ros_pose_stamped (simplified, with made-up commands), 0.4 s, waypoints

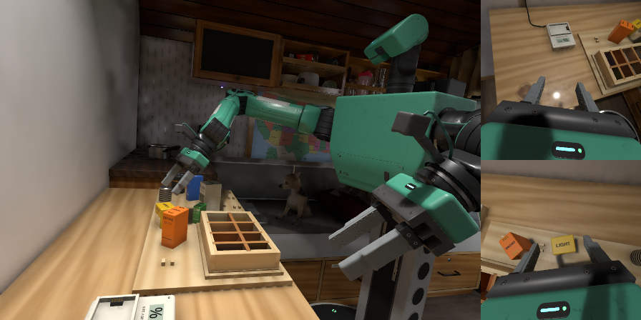R 691 -198 891, 61 9 -79, 15 -99 0, 85. L 573 326 948, 57 -41 -71, -58 -82 1, 60. Camera 833 534 1096, -43 -89 -15, -90 42 10
right_pose: {position: {x: 0.6909, y: -0.1978, z: 0.8908}, orientation: {x: -0.943, y: -0.069, z: -0.324, w: 0.025}}
right_gripper: {position: 0.0848}
left_pose: {position: {x: 0.5728, y: 0.3260, z: 0.9479}, orientation: {x: 0.883, y: -0.277, z: 0.361, w: 0.118}}
left_gripper: {position: 0.0600}

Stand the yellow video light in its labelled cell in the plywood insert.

right_pose: {position: {x: 0.7020, y: -0.1972, z: 0.8297}, orientation: {x: -0.943, y: -0.072, z: -0.323, w: 0.026}}
left_pose: {position: {x: 0.5733, y: 0.3257, z: 0.9476}, orientation: {x: 0.883, y: -0.278, z: 0.360, w: 0.118}}
